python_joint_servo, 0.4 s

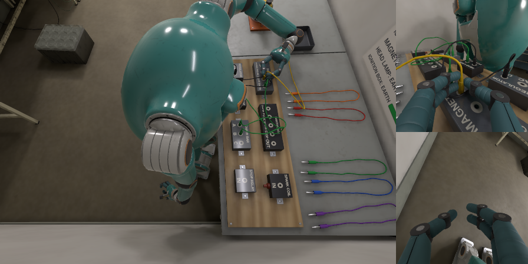R joints 22 -1 125 25 91 41 19, -129 -315 360, -67 7 -74, -38 82 43, 17, tips 0 -18 145, 12 16 146, -12 16 146. L joints 20 66 -23 88 143 -97 -22, 279 272 856, -41 -90 -15, -91 42 -3, 5, tips 0 11 145, 12 -10 146, -12 -13 147. Torso joints 451. Base. Camera 161 -339 1580, -14 34 -93, 96 26 -5
right.servo_j([0.381, -0.016, 2.180, 0.433, 1.589, 0.723, 0.331])
right.gripper.move(0.017)
right.move_thumb(0.000, -0.018, 0.145)
right.move_index(0.012, 0.016, 0.146)
right.move_middle(-0.012, 0.016, 0.146)
left.servo_j([0.342, 1.145, -0.405, 1.541, 2.489, -1.695, -0.391])
left.gripper.move(0.005)
left.move_thumb(0.000, 0.011, 0.145)
left.move_index(0.012, -0.010, 0.146)
left.move_middle(-0.012, -0.013, 0.147)
torso.move(0.451)
base.move(0.000, 0.000, 0.000)

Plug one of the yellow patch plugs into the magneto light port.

right.move_thumb(0.000, -0.017, 0.145)
right.move_index(0.012, 0.016, 0.147)
right.move_middle(-0.012, 0.016, 0.147)
left.servo_j([0.370, 1.210, -0.377, 1.497, 2.512, -1.754, -0.355])
left.gripper.move(0.018)
left.move_thumb(0.000, 0.018, 0.146)
left.move_index(0.012, -0.018, 0.146)
left.move_middle(-0.012, -0.017, 0.146)
